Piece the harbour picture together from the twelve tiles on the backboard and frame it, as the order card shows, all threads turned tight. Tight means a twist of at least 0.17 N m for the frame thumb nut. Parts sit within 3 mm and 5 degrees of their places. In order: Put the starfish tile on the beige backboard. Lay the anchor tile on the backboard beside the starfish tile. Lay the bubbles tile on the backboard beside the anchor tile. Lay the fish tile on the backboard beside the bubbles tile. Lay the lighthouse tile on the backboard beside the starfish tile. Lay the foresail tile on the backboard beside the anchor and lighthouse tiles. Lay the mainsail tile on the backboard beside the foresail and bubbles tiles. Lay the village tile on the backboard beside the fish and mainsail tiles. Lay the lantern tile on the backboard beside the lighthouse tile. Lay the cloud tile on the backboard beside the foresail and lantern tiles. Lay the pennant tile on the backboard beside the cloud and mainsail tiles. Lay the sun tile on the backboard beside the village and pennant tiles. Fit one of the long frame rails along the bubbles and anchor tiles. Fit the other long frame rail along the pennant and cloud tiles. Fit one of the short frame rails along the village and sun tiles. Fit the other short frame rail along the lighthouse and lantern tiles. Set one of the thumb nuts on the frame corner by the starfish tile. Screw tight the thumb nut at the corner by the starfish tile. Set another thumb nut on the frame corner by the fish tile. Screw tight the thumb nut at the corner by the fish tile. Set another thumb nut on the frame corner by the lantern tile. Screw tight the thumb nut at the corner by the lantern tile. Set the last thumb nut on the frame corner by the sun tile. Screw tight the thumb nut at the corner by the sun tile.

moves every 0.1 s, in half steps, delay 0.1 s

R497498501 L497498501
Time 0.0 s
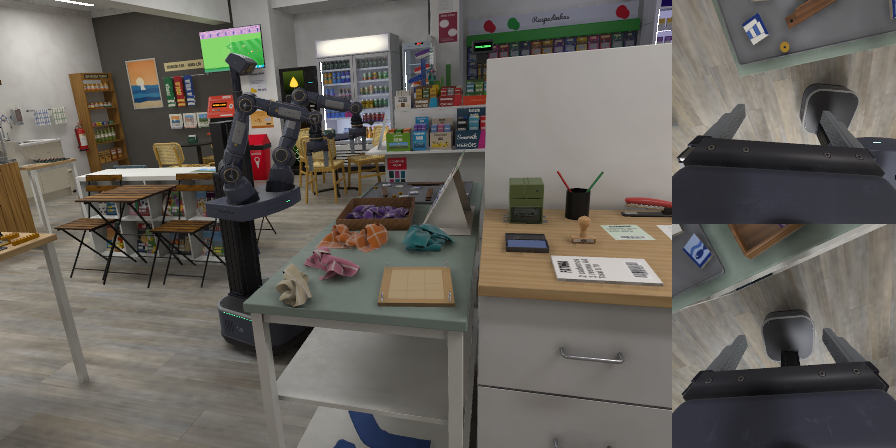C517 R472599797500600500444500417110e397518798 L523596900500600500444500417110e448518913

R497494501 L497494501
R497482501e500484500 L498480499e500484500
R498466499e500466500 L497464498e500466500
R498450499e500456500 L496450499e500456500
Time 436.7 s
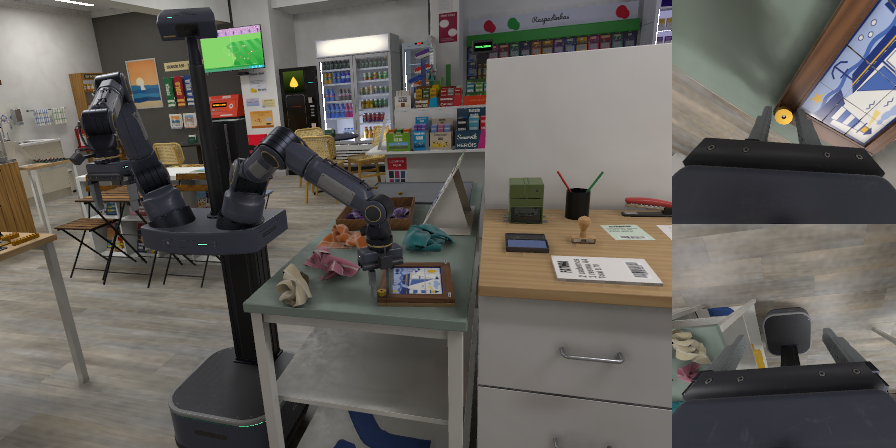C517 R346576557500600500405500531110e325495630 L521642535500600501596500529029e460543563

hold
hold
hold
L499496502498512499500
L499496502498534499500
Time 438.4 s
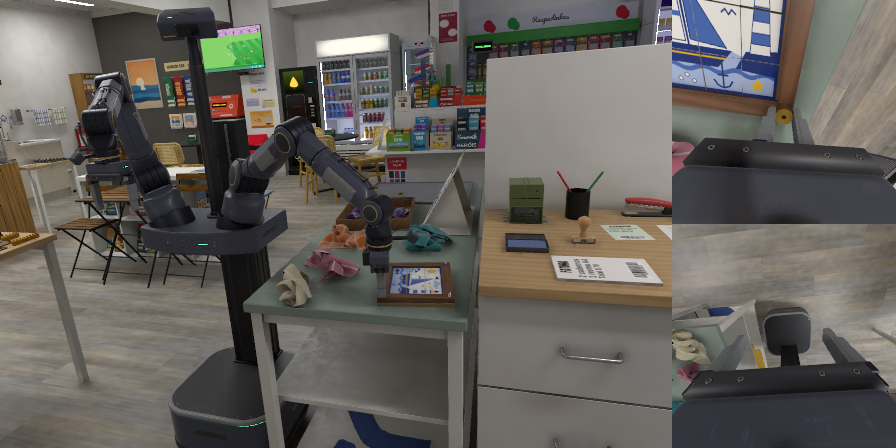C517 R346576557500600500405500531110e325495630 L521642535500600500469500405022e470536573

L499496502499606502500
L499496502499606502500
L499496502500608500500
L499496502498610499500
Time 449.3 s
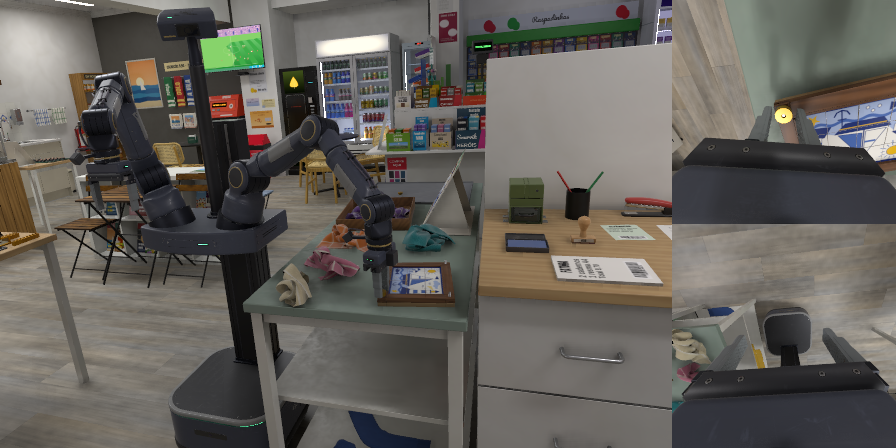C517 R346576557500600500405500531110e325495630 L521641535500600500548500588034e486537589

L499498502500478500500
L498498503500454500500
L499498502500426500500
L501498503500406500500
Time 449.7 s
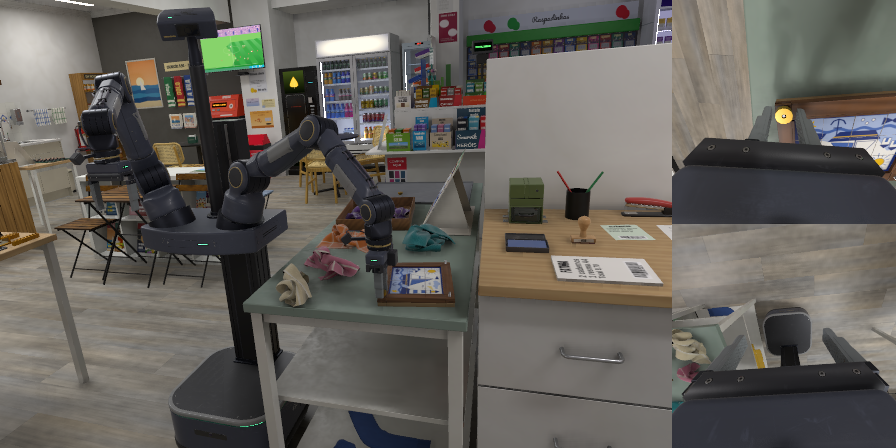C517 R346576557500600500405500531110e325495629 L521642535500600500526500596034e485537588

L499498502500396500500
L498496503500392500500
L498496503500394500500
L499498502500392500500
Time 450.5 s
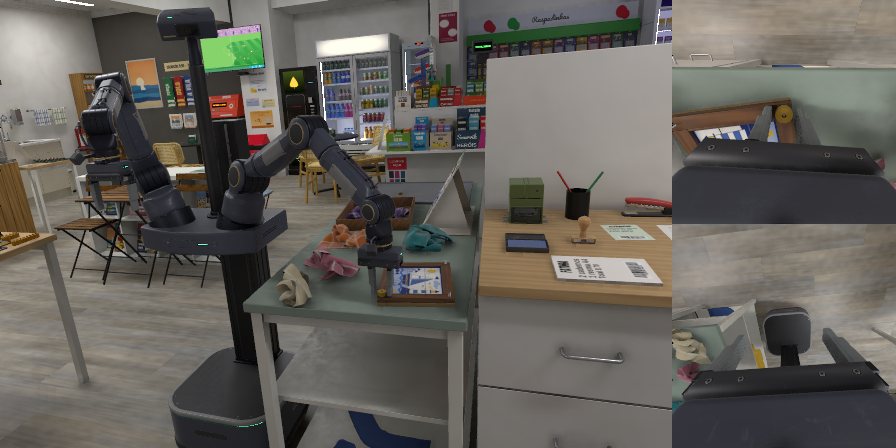C517 R346576557500600500405500531110e325495630 L521642535500600500402500519034e477535581

L499498502500394500500
L499498502500392500500
L499498502500394500500
L498496503500392500500
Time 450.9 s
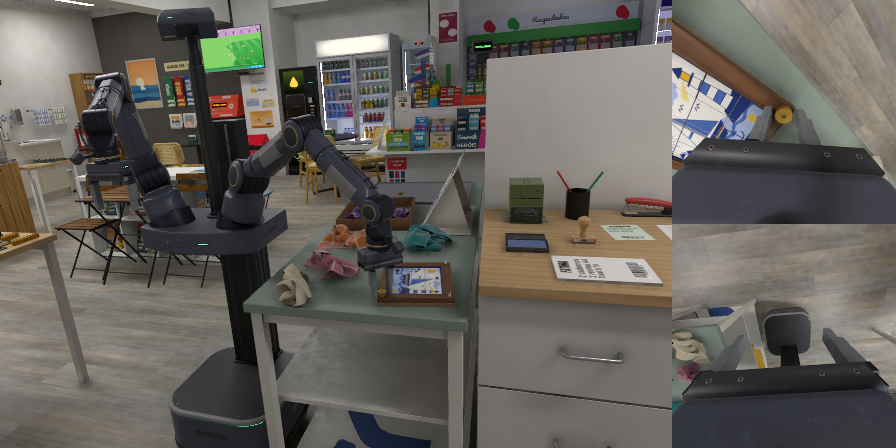C517 R346576557500600500405500531110e325495630 L521642535500600500412500453034e475535578

L498496503500392500500
L499498502502394501500
L499500502502392501500
L499498502500392500500e478510475
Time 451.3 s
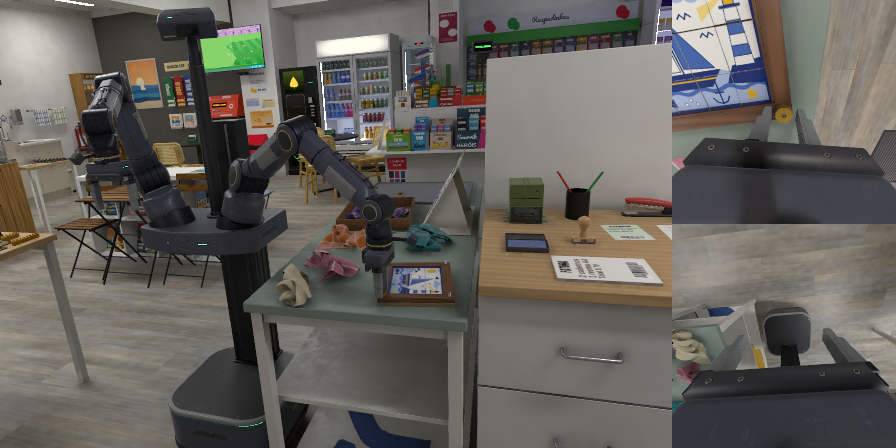C517 R346576557500600500405500531110e325495630 L521642535499600500471500404034e471536574

L499496502500392500500
L498498503500392500500
L501498503501394498500
L499498502501396498500
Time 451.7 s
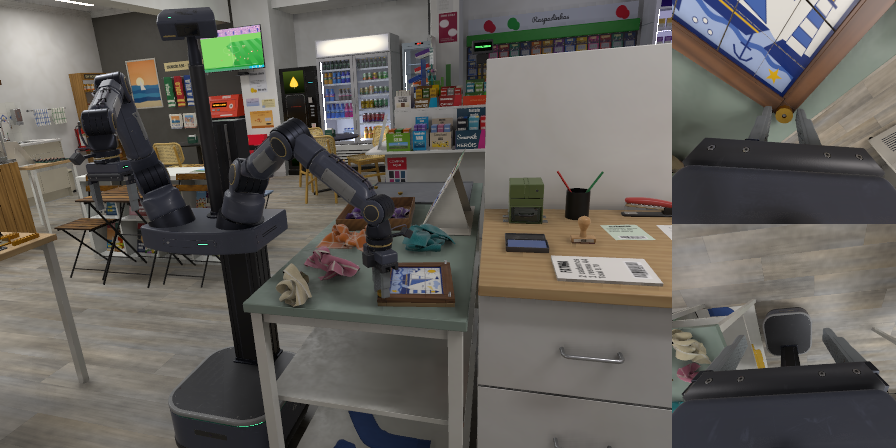C517 R346576557500600500405500531110e325495630 L521642535500600500556500417034e466538569

L499498502500414500500
L498498503500436500500
L501496503500466500500
hold
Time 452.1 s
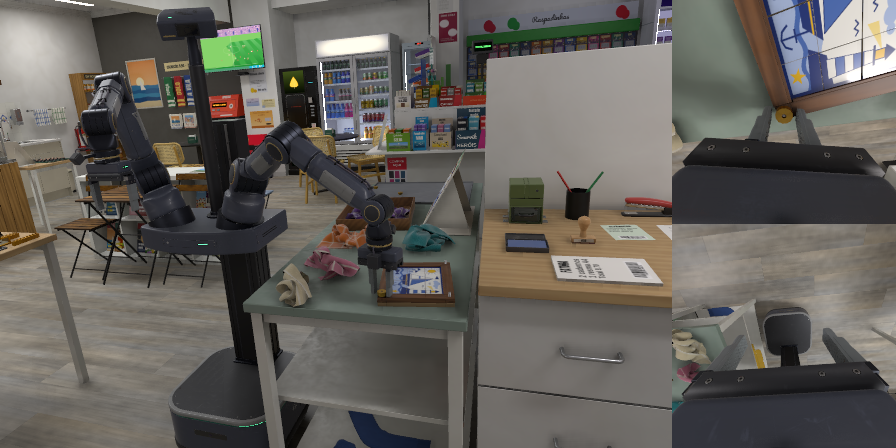C517 R346576557500600500405500531110e325495630 L521642535500600501587501451034e464540567

hold
hold
L498498503498500499479
hold
hold
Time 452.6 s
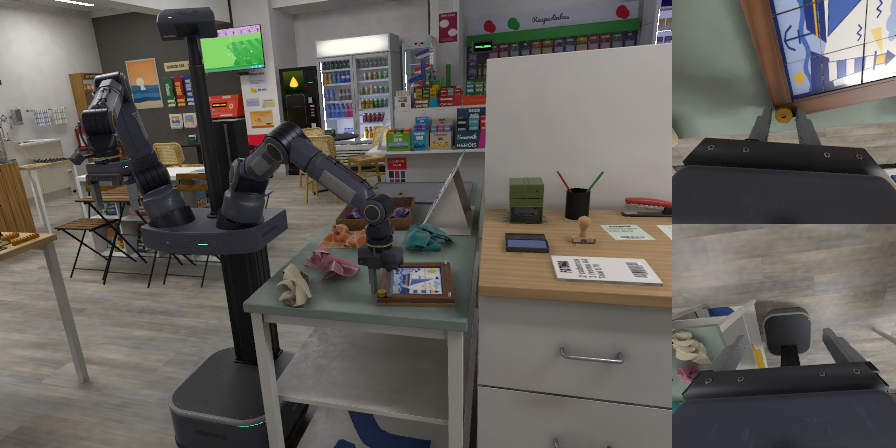C517 R346576557500600500405500531110e325495630 L521642536500600500588500453034e463539567

hold
hold
hold
hold
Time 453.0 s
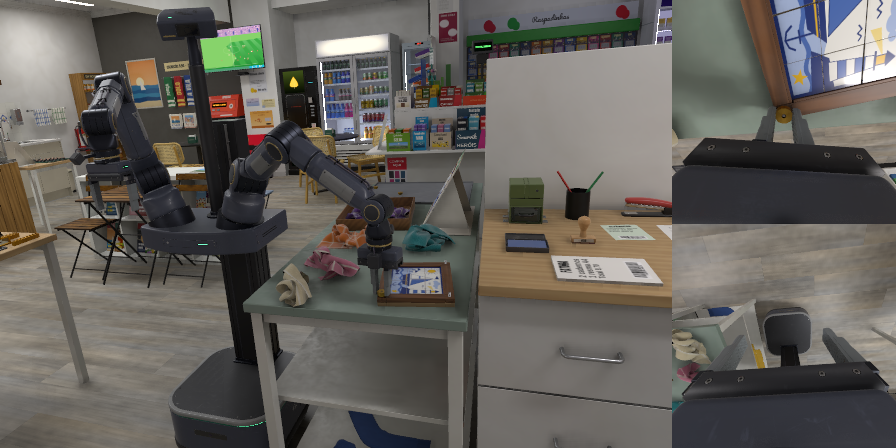C517 R346576557500600500405500531110e325495630 L521641535500600500588500453022e463539567

hold
L499498502500512500500
L499498502500532500500
L499498502500558500500
L499498502500584500500
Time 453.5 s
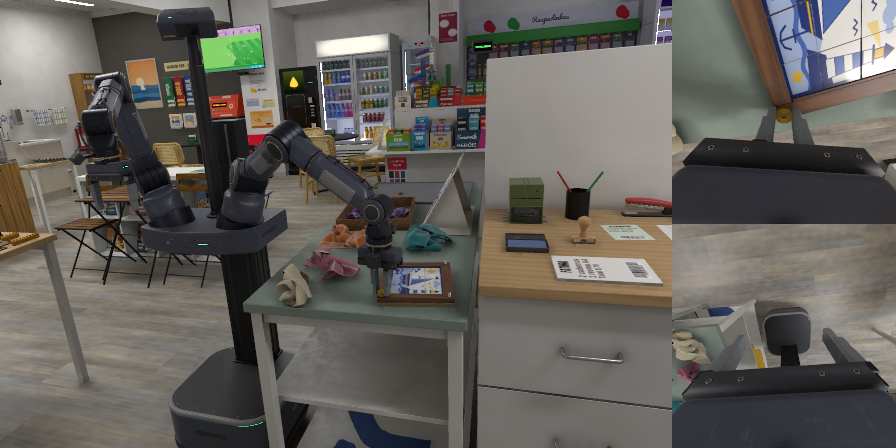C517 R346576557500600500405500531110e325495629 L521641535500600500579500439022e465539568

L499498502500600500500
L499498502500604500500
L499498502500606500500
L499498502500606500500
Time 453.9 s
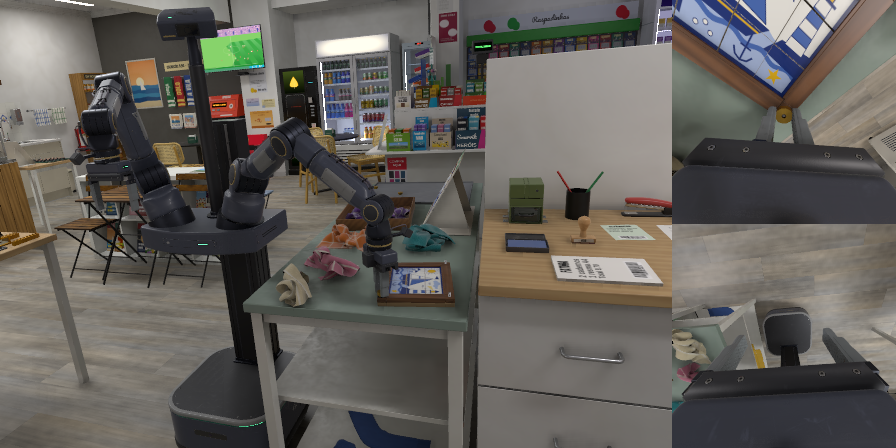C517 R346576557500600500405500531110e325495629 L521642535500600500529500404022e467537570

L498498503500604500500
L498498503500604500500
L498498503500604500500
L498498503500604500500
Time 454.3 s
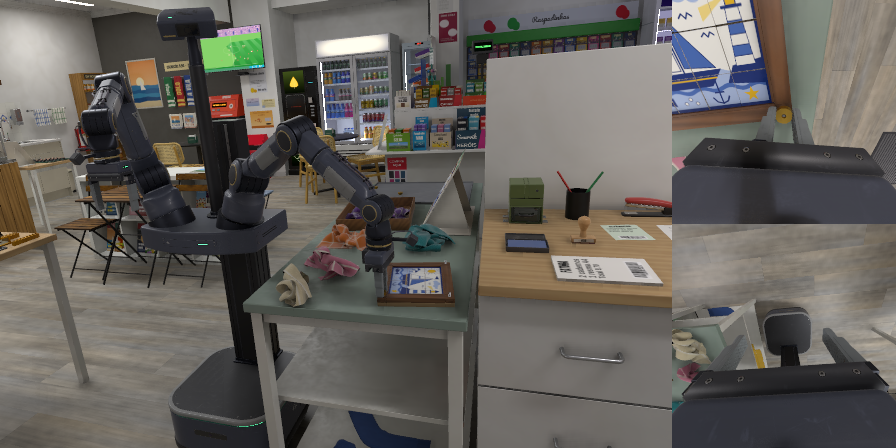C517 R346576557500600500405500531110e325495629 L521642535500600500447500415022e472536575

L498498503499606502500
L498498503499604502500
L498498503500606500500
L498498503500604500500
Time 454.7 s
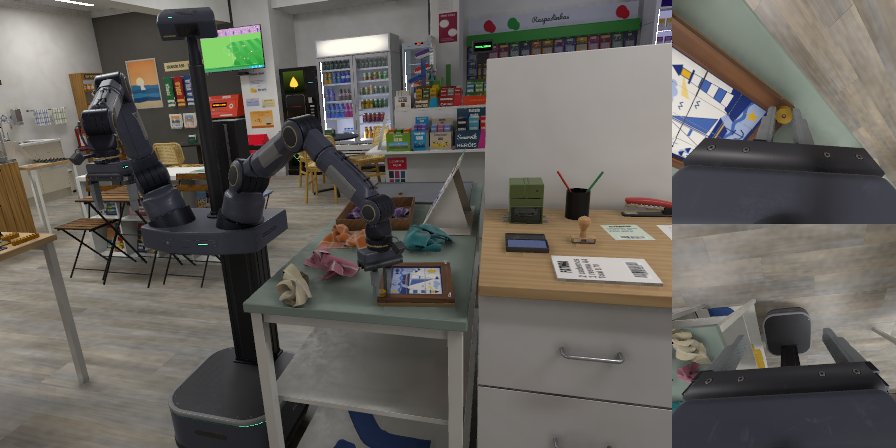C517 R346576557500600500405500531110e325495629 L521642535500600500405500468022e475535578

L498498503500592500500
L498498503500574500500
L498498503500556500500
L501498503500546500500
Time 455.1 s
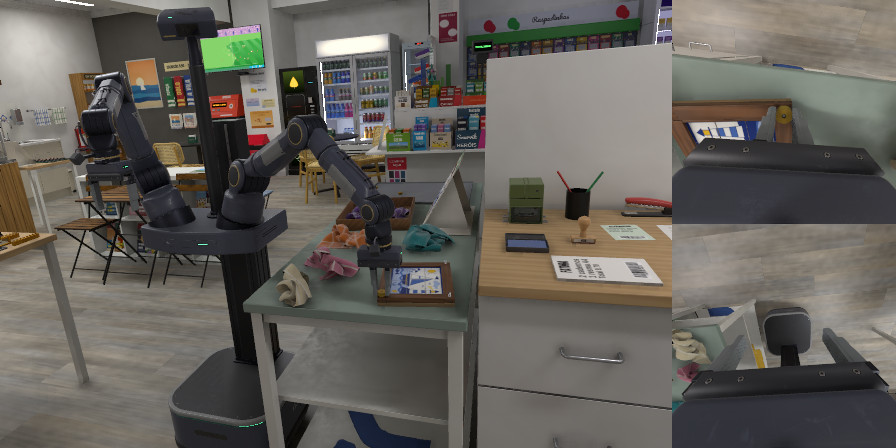C517 R346576557500600500405500531110e325495629 L521642535500600500406500533022e478535581

L501498503499542502500
L501498503500542500500
L499498502500534500500
hold
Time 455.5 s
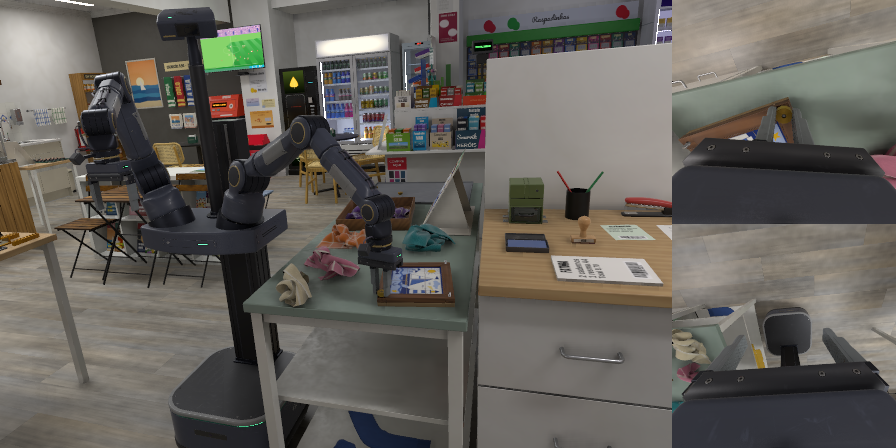C517 R345576557500600500405500531110e325495629 L521642535500600500420500560022e480536583

L499498502500506500500
L499498502500500500500
hold
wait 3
L499498502500516500500
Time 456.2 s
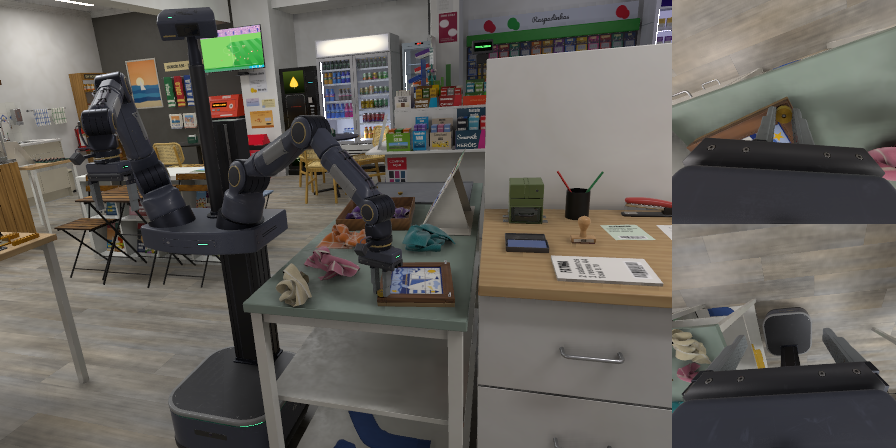C517 R346576557500600500405500531110e325495629 L521642535500600500424500565022e480536583

L499498502500532500500
L499498502500544500500
L499498502500542500500
L499498502498528499500
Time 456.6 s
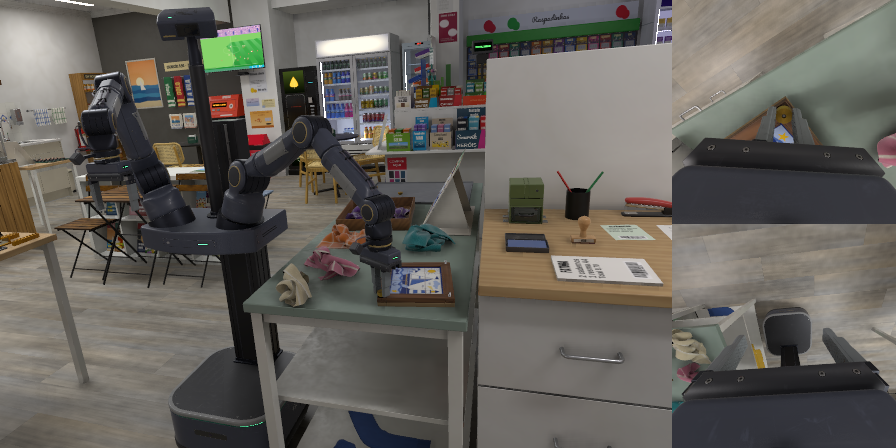C517 R346576557500600500405500531110e325495629 L521642535500600500442499581023e481536584

hold
hold
L499498502500504500512
hold
hold
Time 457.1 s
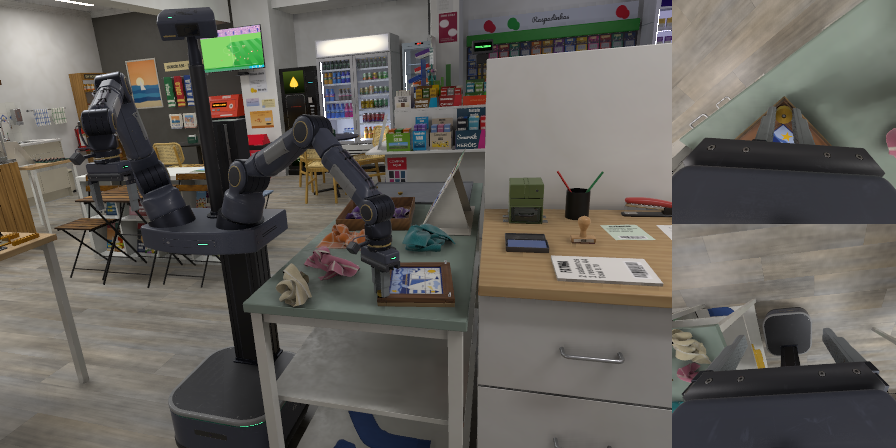C517 R346576557500600500405500531110e325495629 L521642535500600500446500584023e481536584

hold
hold
hold
hold
L499496504
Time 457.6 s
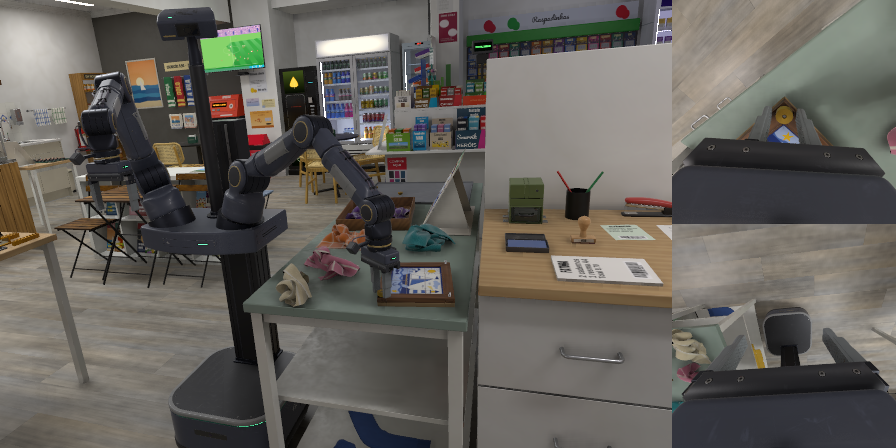C517 R346576557500600500405500531110e325495629 L521642535500600500447500585035e481536584

L499492502
L499486502
L498482503
L499478512500496500500
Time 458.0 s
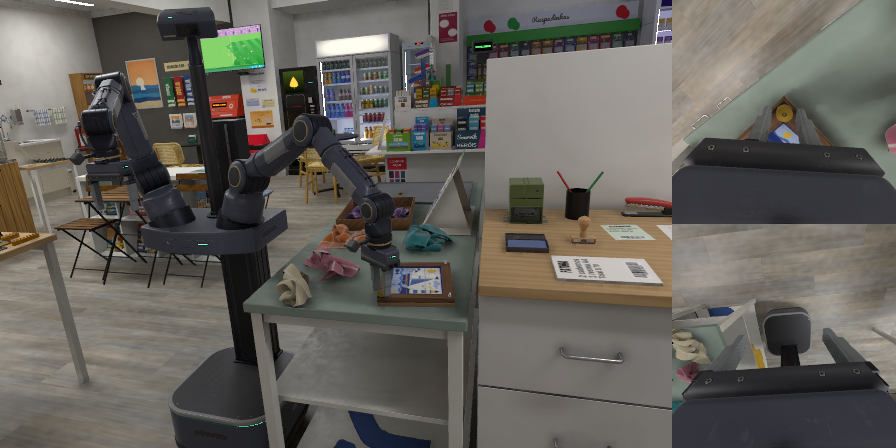C517 R346576557500600500405500531110e325495629 L521640535500600500447500585035e481534585

L502474523500488500500
L506468552500472500500
L510460579500458500500
L512454600500446500500
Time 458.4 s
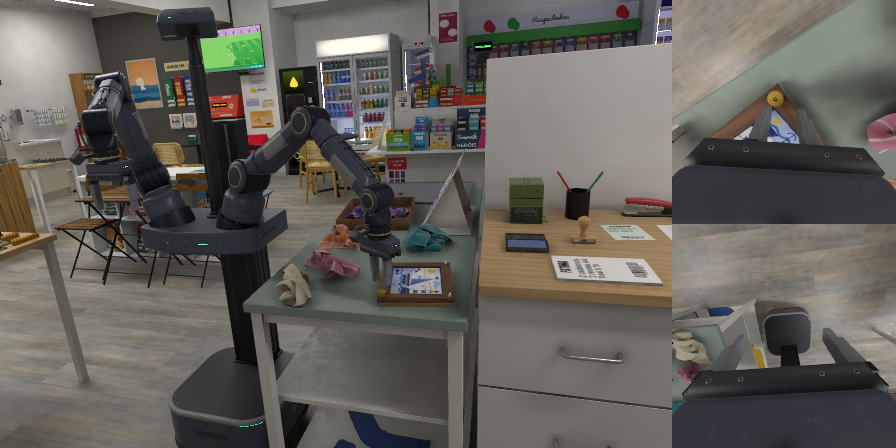C517 R346576557500600500405500531110e325495629 L522635543500600500435500576035e480530588

L513452613500440500500
L512454622500434500500
L514460623499434502500
L515466621499436502500
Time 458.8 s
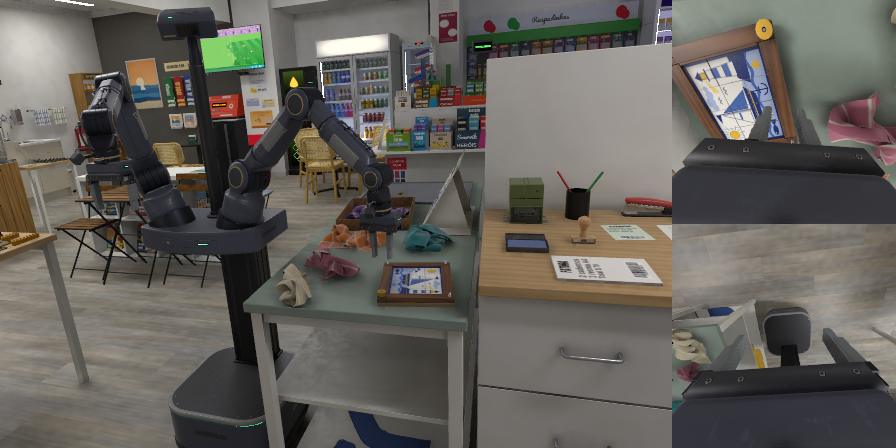C517 R346576557500600500405500531110e325495629 L525625566500600500409500540035e476516599

L514472618502436501500
L512478604502444501500
L508484580500456500500
L506490555500470500500
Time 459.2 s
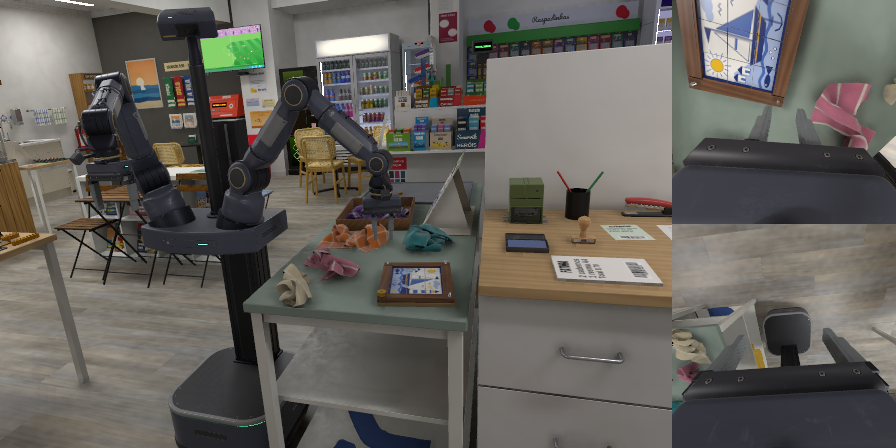C517 R346576557500600500405500531110e325495629 L528620591500600499400500494035e473509609

L503494528500486500500
L499498512
hold
hold
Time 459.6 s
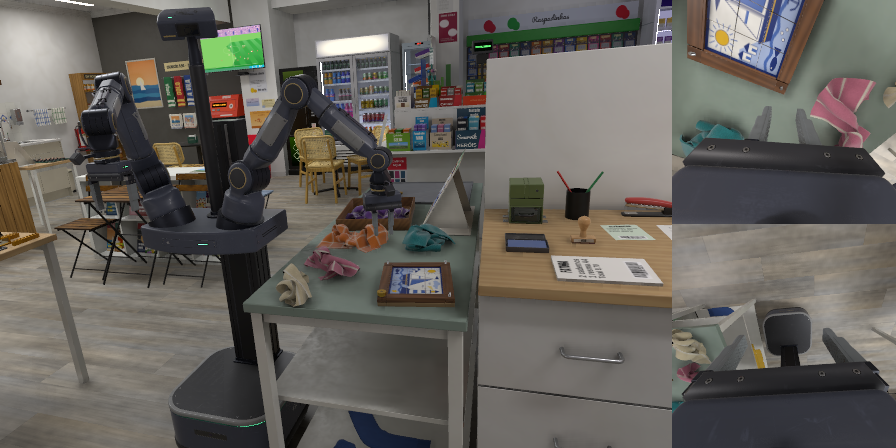C517 R346576557500600500405500531110e325495629 L529619594500600500401500488035e472508610

hold
B499500500
B495500500
B489500500
B484500500
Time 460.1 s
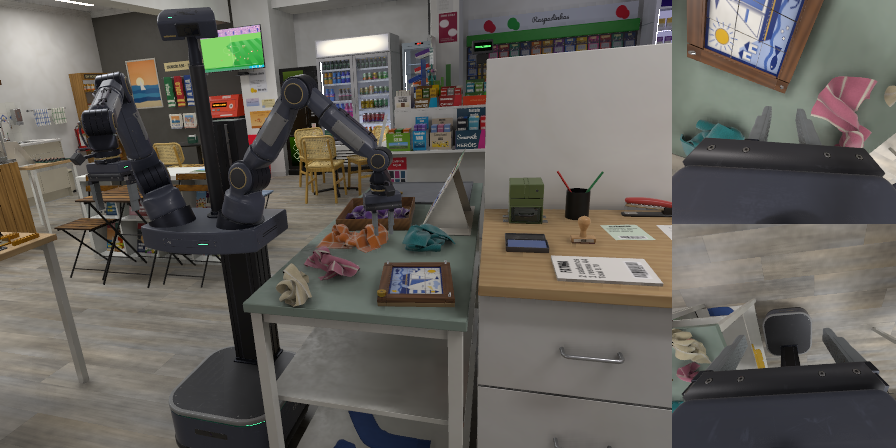C517 R346576558500600500405500531110e326495631 L529619596500600500401500488035e473508612

B478500500
L499498502 B473500500
B467500501
B462500501
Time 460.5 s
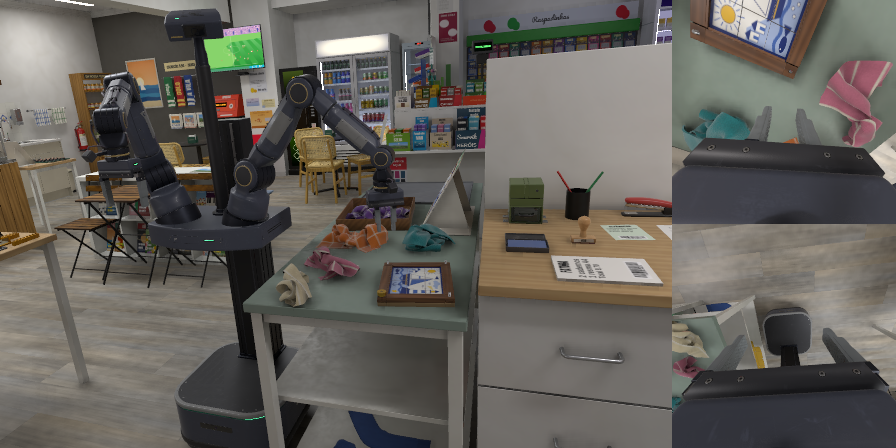C517 R350576569500600500405500531110e330495642 L533619607500600500401500488035e477508623

B457500501
B454500500
B448500500
B445500501
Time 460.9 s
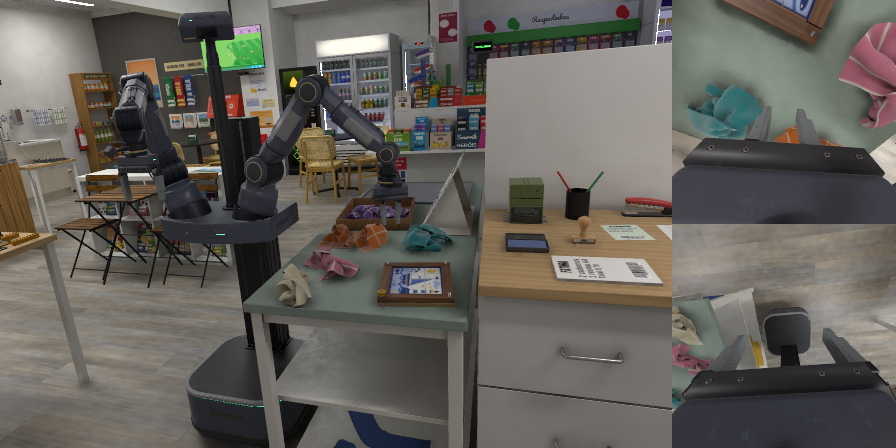C517 R355576585500600500405500531110e334495655 L538619623500600500401500488035e481508636

B440500501
B437500501
B434500501
B431499501
